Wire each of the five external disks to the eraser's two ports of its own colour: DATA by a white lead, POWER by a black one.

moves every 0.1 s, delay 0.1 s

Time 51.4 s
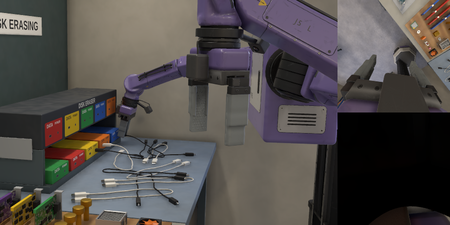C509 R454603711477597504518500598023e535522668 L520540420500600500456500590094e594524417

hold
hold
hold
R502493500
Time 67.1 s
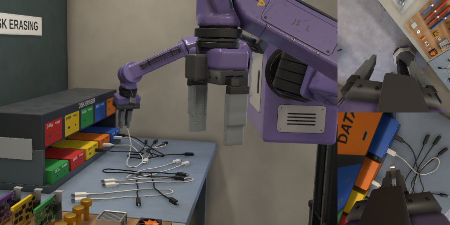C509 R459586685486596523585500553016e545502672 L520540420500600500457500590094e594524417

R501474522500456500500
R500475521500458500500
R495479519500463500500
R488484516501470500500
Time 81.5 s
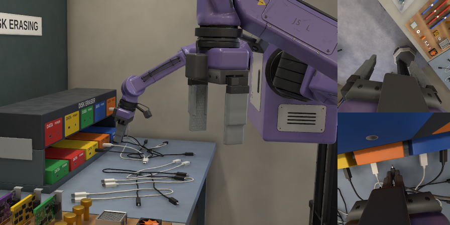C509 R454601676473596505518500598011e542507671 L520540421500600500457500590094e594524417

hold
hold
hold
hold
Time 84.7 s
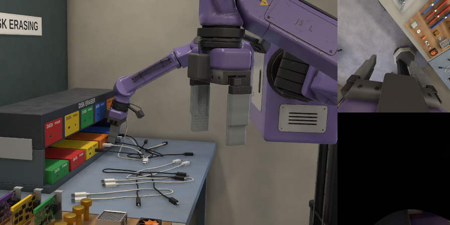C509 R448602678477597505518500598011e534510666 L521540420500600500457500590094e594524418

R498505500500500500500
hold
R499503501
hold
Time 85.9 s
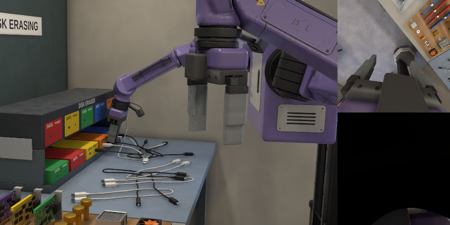C509 R449600678477597504518500598023e535509667 L520540421500600500457500590094e594524418

R527481478500470501500e536496522
R532491473500460500505
R534499469500454500500
R534501467499452501500
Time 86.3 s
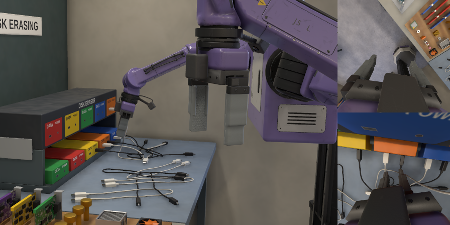C509 R458594670476597496480499598028e547506674 L520540420500600500457500590094e594524418

R535503466499451501500
R535502466499451501500
R535502467499451500500
R534501468498452500500
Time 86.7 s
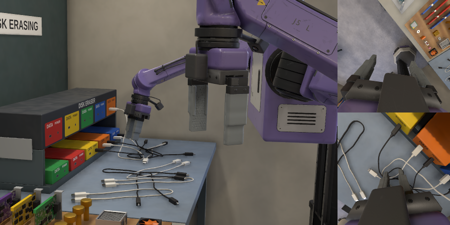C509 R470594658481597482428499569028e557510678 L520540420500600500457500590094e594524418

R531502471498457500500
R527503475498463500500e505506502
R519506482499473500500e502504501
R513509488499482499500e498504500
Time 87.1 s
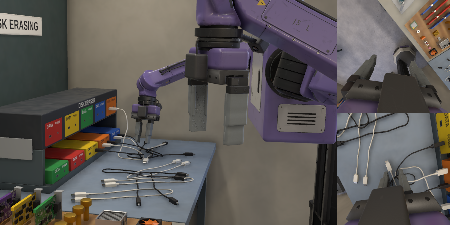C509 R480595647493596473403499524028e561512680 L520540420500600500457500590094e594524418

R507509494
R502506498
R500503500
R500501500500500500500
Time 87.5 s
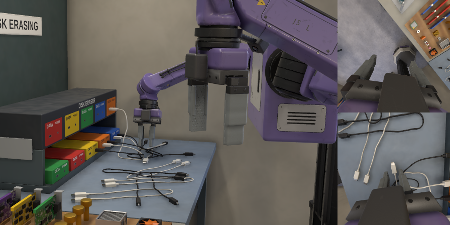C509 R483598645496596472401500513028e560513680 L520540420500600500457500590094e594524418

hold
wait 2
R500505500
R500511499501499500500
R501521498501498500500
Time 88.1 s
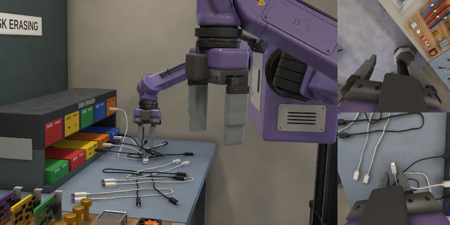C509 R483598645496596472401500513028e560513679 L520540420500600500457500590094e594524418

R500527498
R501527499500499500500
R500522499
R500513500
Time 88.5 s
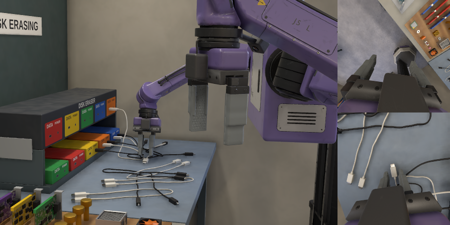C509 R483607644497596473401500511028e556514678 L520540420500600500457500590094e594524418

R500507500
R500502500
R500501500500500501472
R500500500
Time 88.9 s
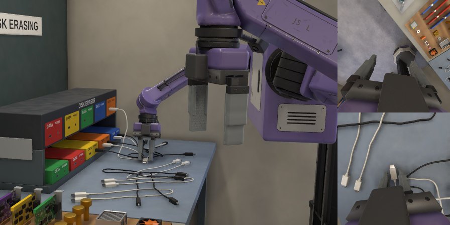C509 R483610644497596473401500511028e554514678 L520540420500600500457500590094e594524418

hold
hold
hold
hold
R500493500
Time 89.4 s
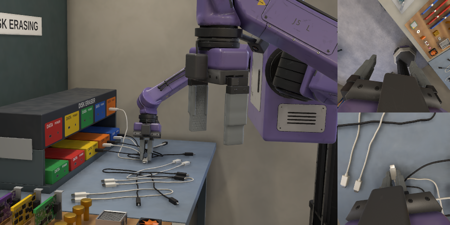C509 R483610644496596473401499511016e555515678 L520540420500600500457500590094e594524418

R500485500
R500470500
R500458500
R497448501500504499500
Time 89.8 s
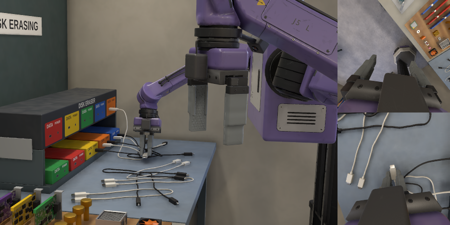C509 R483604645496596473401499511016e557514679 L520540421500600500457500590094e594524418

R494447504500510499500
R486457508500522499500
R479470513500533499500
R474480516500541499500e498496499
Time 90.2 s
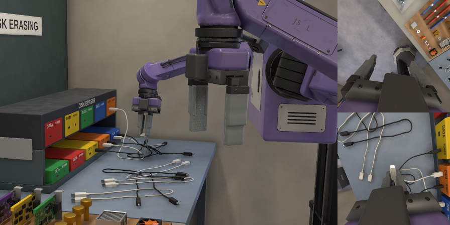C509 R480587646492596474404500528016e563512680 L520540420500600500457500590094e594524418

R472484517500544500500e498496499
R471485518501545500500e495495498
R471485518501546501500e491489496
R472485517500546500500e487486494
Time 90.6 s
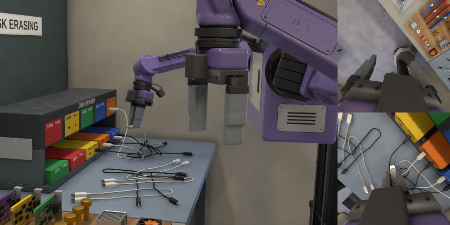C509 R470581653481596482432500574016e562510679 L520540421500600500457500590094e594524418

R472484517500546501500
R472485517500545500500
R472486517500544500500
R470488516500538500500
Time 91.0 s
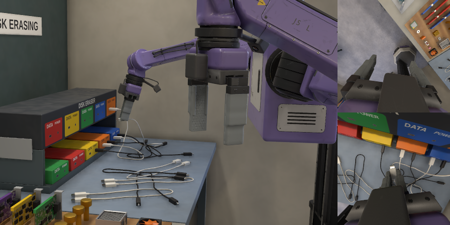C509 R460575659474596495483500598016e556504677 L520540421500600500457500590094e594524418

R469491513500531501500
R471496509501519501500
R476500506501510500500
R484501503500503500500
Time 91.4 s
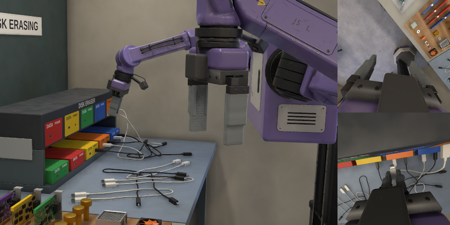C509 R450573664474596505517500598016e546498671 L520540420500600500457500590094e594524418

R491500502
R497500501e498504500
hold
hold
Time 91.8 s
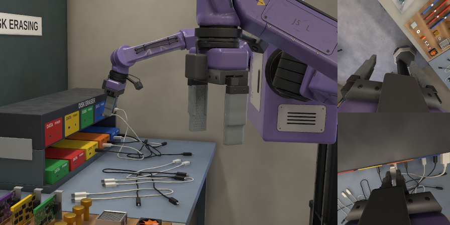C509 R446573665474596505519500598016e541498668 L520540421500600500457500590094e594524418

hold
hold
R498499500500500501500
R496499501500500502500
R494499502
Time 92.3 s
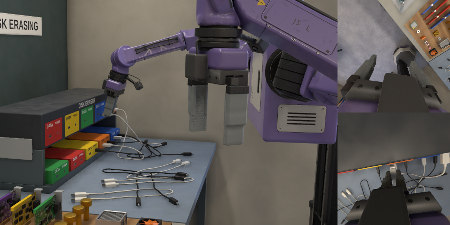C509 R446573665473596505519500598016e542498669 L520540420500600500457500590094e594524418

R493500502
R493500501
R493500500
R493499501
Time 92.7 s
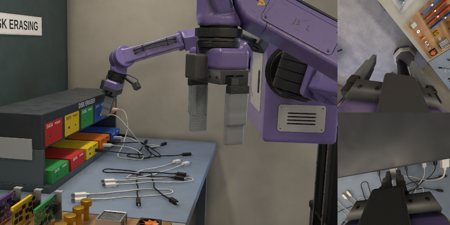C509 R444573665472596505519500598016e540499668 L520540421500600500457500590094e594524418

R493500501501500501500
R492500502
R490500502
R489500502500500501500
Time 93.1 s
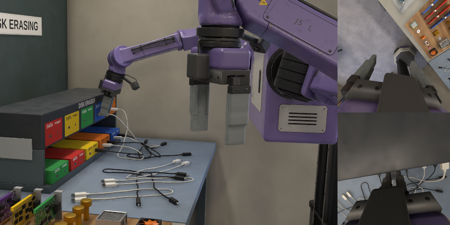C509 R443573666473596505518500598016e538499666 L521540420500600500457500590094e594524418

R487500503
R486500503
R486500503
R484500503
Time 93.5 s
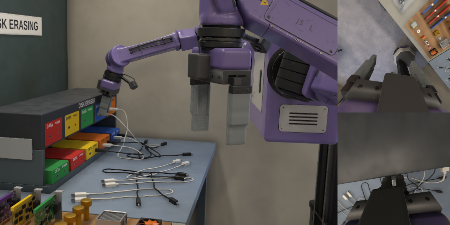C509 R441573666474596505518500598016e536499665 L521540420500600500457500590094e594524418

R482500504
R479500504
R477500504 L494501501
R494505502500500500500 L492501502 B500500500
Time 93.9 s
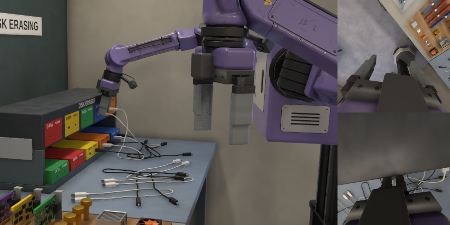C509 R441573666475597505518500598016e534500664 L522539420499600500457499590094e594524418

hold
hold
R495505501
hold
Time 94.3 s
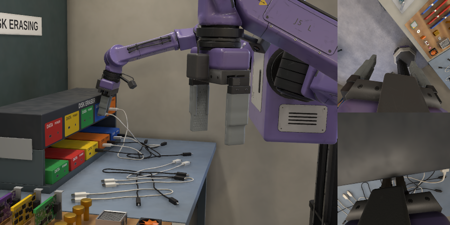C509 R441573666476597505518500598016e535499664 L521540420500600500457500590094e594524418

hold
R496505501500500500512
R497505501
R498505501
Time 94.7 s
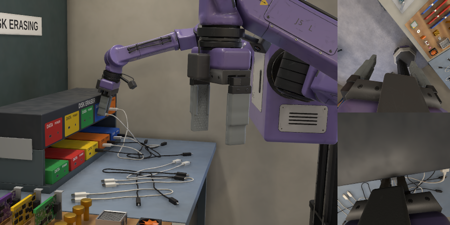C509 R441573666475597505518500598028e535499664 L520540420500600500457500590094e594524418

hold
hold
hold
hold
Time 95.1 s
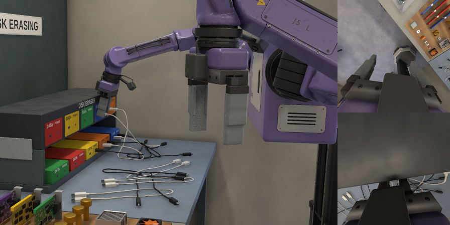C509 R440574666475597505518500598028e535499664 L520540421500600500457500590094e594524418

hold
R500500500
hold
hold
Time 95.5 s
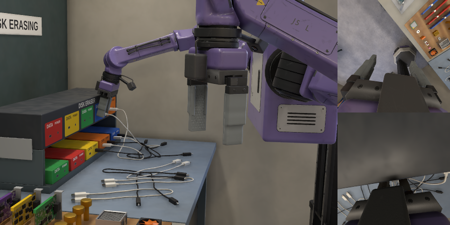C509 R440574666475597505518500598028e535499664 L520540421500600500457500590094e594524418

hold
R502493500
R505485501500501500500
R512475508500507500500
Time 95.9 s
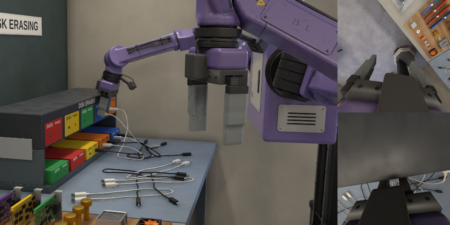C509 R441573666475597505518500598028e535499664 L520540421500600500457500590094e594524418

R520472518500515500500
R527479533500526500500e524490513
R532490545500535500495e526494514
R535499554500542500500e524498514
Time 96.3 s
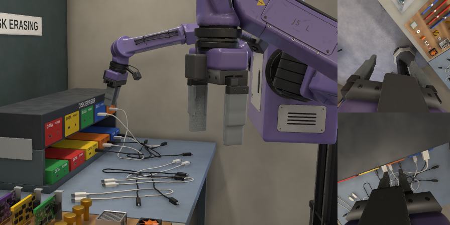C509 R448565673476597510539500592028e542494667 L520540420500600500457500590094e594524418

R536501557500544500500e522499512
R536501558501545500500e519499509
R536503558501545500500e514501507
R535513557501544500500
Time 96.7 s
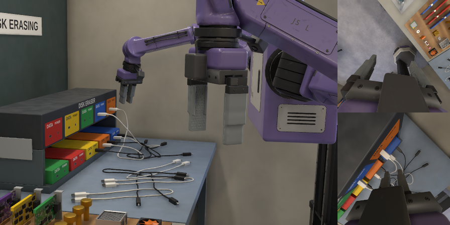C509 R461565693484597521581500559023e551494672 L520540421500600500457500590094e594524418

R534529554501542499500
R530547548501537499500
R526558541501531499500e488520501
R521560533501525500500e485523500
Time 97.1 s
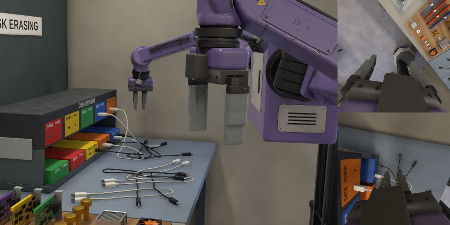C509 R474576711497597526599500512023e552496673 L520540421500600500457500590094e594524418

R517554526501520500500e485522498
R511542517501513500500e486520498
R507530510501508500500
R503518504
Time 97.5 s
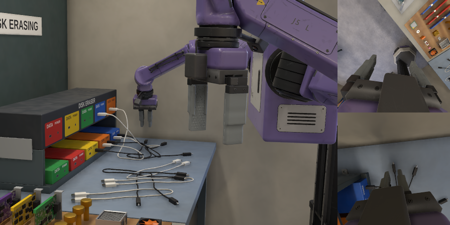C509 R480594720504596527599499489023e546504673 L520540421500600500457500590094e594524418

R501509501
hold
hold
hold
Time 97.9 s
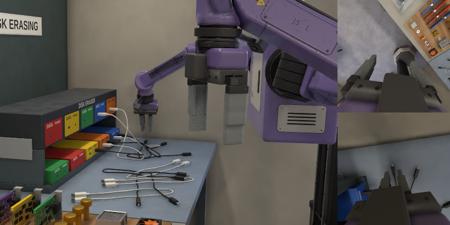C509 R480598721504596527599499487023e545507673 L520540421500600500457500590094e594524418

R499505499
R498512499500501501500
R497522498
R497528498500502501500
R498527498
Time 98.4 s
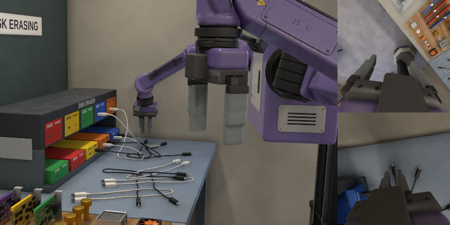C509 R480601720504596527599500486023e543508672 L520540421500600500457500590094e594524417

R499522499
R500513499
R500507500
hold
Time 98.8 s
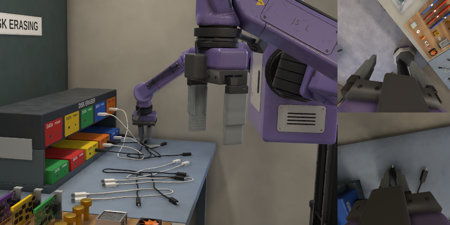C509 R479610720504596527599500485023e539513670 L520540421500600500457500590094e594524418

R500500500501500500477
hold
hold
hold
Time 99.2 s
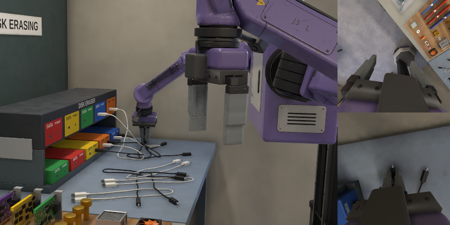C509 R479610720504596528599500485011e539513670 L520540421500600500457500590094e594524418

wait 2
R500492500
R500482500
R500467500
R501454500499499500500e518479508
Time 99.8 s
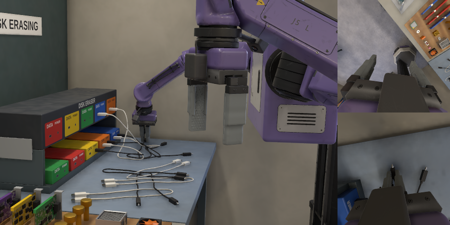C509 R479608720504596528599501485011e540511671 L520540421500600500457500590094e594524417

R500444499499495500500e523476509
R498441498500489500500e526477509
R494449496500476499500e527484509
R491461495500463499500
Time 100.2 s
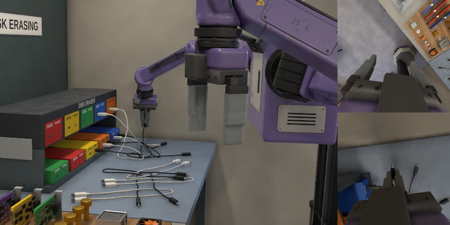C509 R479590719501596527600501491011e548503673 L520540421500600500457500590094e594524418

R489471493500455499500
R488475492500452500500
R486478491500451500500
R484482489500450500500
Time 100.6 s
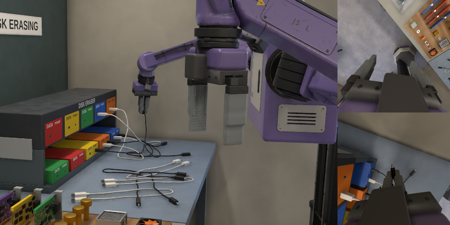C509 R475577717489596525592500540011e557501677 L520540421500600500457500590094e594524418

R480488487500450500500e502508502
R477493486500452501500e493508500
R473498487500457501500e482504495
R471500490500464501500e472502491
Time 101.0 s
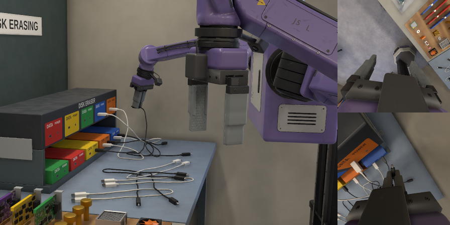C509 R468572713476596514552500585011e559504678 L520540421500600500457500590094e594524418

R470502494500476500500e468502486
R473503498500487500500
R481502500
R490501501
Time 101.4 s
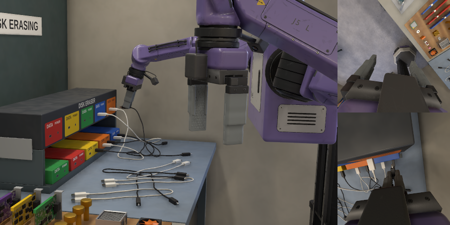C509 R458573711473596505520501598011e548505674 L520540421500600500457500590094e594524418

hold
hold
hold
hold
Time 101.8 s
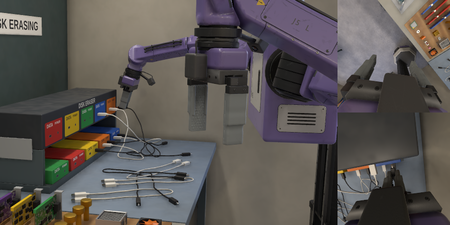C509 R455573711473596505519501598011e545506672 L520540421500600500457500590094e594524418

hold
R498500500501499500500
R496500500
R494500500
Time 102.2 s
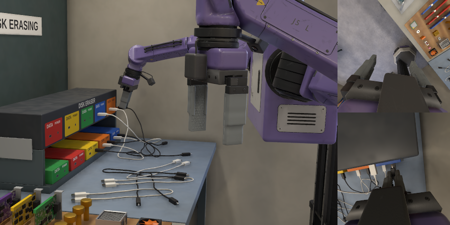C509 R455573711473596505519501598011e545506672 L520540421500600500457500590094e594524418

R493499500
R493500500
R493500501501500501500
R494500501
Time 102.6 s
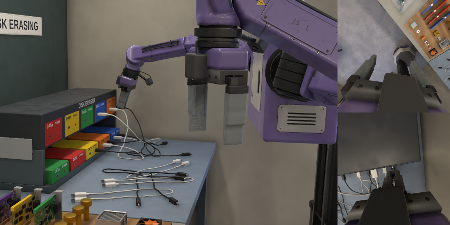C509 R453573711473596505518500598011e542506671 L520540421500600500457500590094e594524418

R493499501
R492499502
R491499502
R490499502
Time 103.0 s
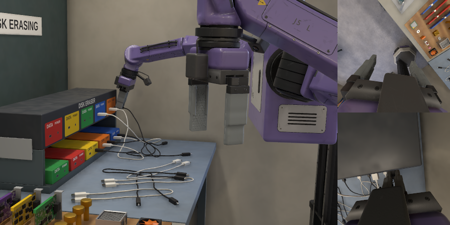C509 R451573711473596505518500598011e539507669 L520540421500600500457500590094e594524418

R488499502
R487499503
R486499503
R485499503 L498500500
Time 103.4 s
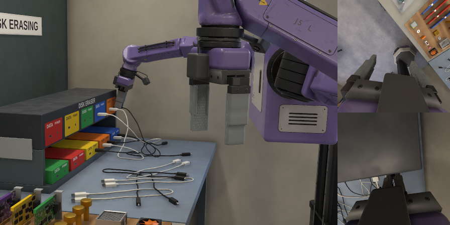C509 R450573712474596505518500598011e536509667 L520540421500600500457500590094e594524418

R483499503
R481499504
R478499504 L495501502
R495505502500500500500 L493501502 B500500500
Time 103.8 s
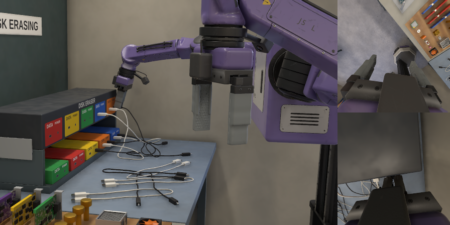C509 R450573712475597505518500598011e532511665 L521539420499600500457499590094e594524418

R495505502
L493500503
hold
hold
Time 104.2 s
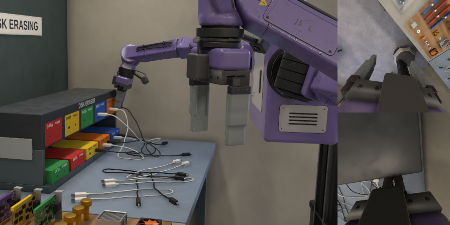C509 R450573712476597505518500598011e533510665 L520540420500600500457500590094e594524418

hold
hold
R496505501500500500512
R498505500
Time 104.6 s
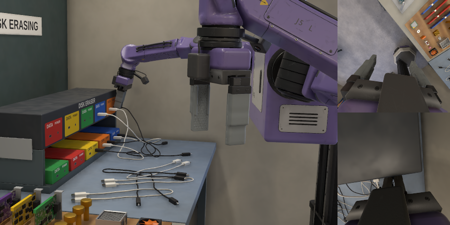C509 R450573712476597505518500598013e533510665 L521540420500600500457500590094e594524418

hold
R503500500
hold
L501500499
